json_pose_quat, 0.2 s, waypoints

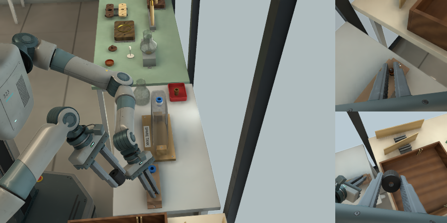R 597 -323 363, 53 -8 -85, -27 -96 -8, 40. L 688 -167 55, 49 -32 -81, -55 -84 0, 13. Camera 824 -950 1272, -8 72 -69, 99 12 1
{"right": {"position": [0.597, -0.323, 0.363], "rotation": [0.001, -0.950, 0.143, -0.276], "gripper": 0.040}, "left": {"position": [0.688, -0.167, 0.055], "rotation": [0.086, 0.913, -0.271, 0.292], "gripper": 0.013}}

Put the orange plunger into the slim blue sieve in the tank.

{"right": {"position": [0.598, -0.323, 0.363], "gripper": 0.028}, "left": {"position": [0.688, -0.167, 0.065], "gripper": 0.009}}
